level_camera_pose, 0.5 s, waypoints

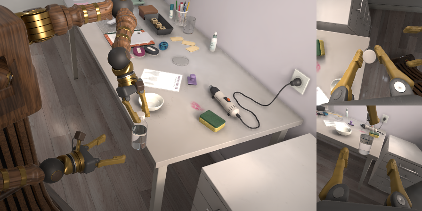R -92 766 722, 75 18 64, 65 0 -76, 100. L -2 696 815, 40 85 -35, -67 0 -74, 29. Camera 865, 5 62 78, 100 -8 0
R477692431575518564565500424100 L499674454540585465433500426029

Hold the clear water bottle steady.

R477691430 L491674441535585460424500435024
